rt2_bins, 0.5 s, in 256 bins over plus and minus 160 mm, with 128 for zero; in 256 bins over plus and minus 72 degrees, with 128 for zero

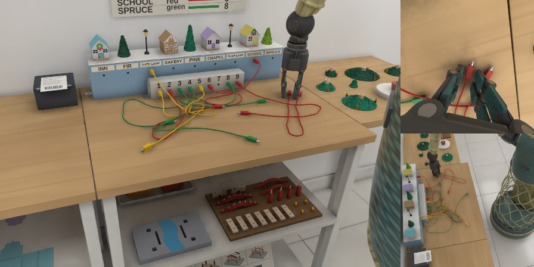R 473 -681 819, -1 0 -100, -96 -26 1, 26. Camera 226 452 1299, 40 -76 -51, -88 -48 2

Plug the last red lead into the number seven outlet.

0 128 128 134 128 128 128 255
